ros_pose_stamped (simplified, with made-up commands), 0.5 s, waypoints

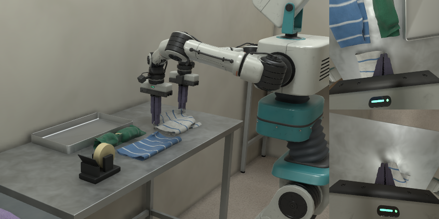R 572 -125 862, 0 4 -100, -100 2 0, 2. L 569 91 860, 0 -4 -100, 100 -2 1, 3. Base. Camera -444 1627 1446, 51 -81 -28, -84 -54 3
right_pose: {position: {x: 0.5721, y: -0.1247, z: 0.8616}, orientation: {x: -0.701, y: 0.713, z: 0.012, w: 0.014}}
right_gripper: {position: 0.0021}
left_pose: {position: {x: 0.5691, y: 0.0915, z: 0.8598}, orientation: {x: 0.713, y: 0.700, z: -0.011, w: 0.014}}
left_gripper: {position: 0.0027}
base: {forward: 0.0000, left: 0.0000, turn_left: 0.000}

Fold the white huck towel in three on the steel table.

right_pose: {position: {x: 0.5516, y: -0.1264, z: 0.9274}, orientation: {x: -0.701, y: 0.713, z: 0.011, w: 0.013}}
right_gripper: {position: 0.0048}
left_pose: {position: {x: 0.5490, y: 0.0883, z: 0.9261}, orientation: {x: 0.715, y: 0.699, z: -0.012, w: 0.012}}
left_gripper: {position: 0.0057}
